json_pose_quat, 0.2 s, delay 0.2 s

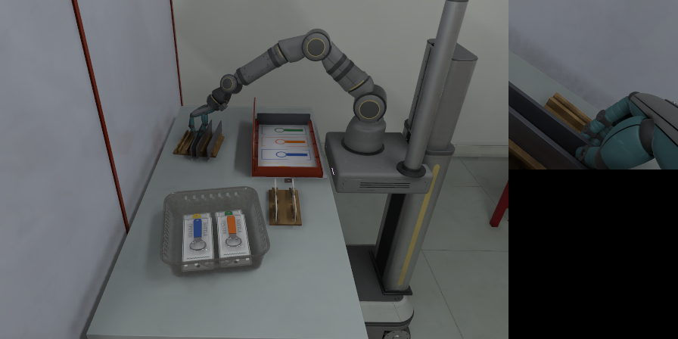R 647 -42 52, 9 19 -98, 99 -13 7, 0, tips 13 32 104, 20 45 106, 5 45 105. Base. Camera 433 1209 731, 1 -83 -55, -100 -1 0
{"arm": {"position": [0.647, -0.042, 0.052], "rotation": [0.041, -0.745, -0.658, -0.099], "gripper": 0.000, "thumb": [0.013, 0.032, 0.104], "index": [0.020, 0.045, 0.106], "middle": [0.005, 0.045, 0.105]}, "base": [0.000, 0.000, 0.000]}

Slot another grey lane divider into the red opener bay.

{"arm": {"position": [0.644, -0.043, 0.108], "rotation": [0.043, -0.741, -0.663, -0.098], "thumb": [0.014, 0.040, 0.101], "index": [0.019, 0.041, 0.104], "middle": [0.005, 0.042, 0.104]}}
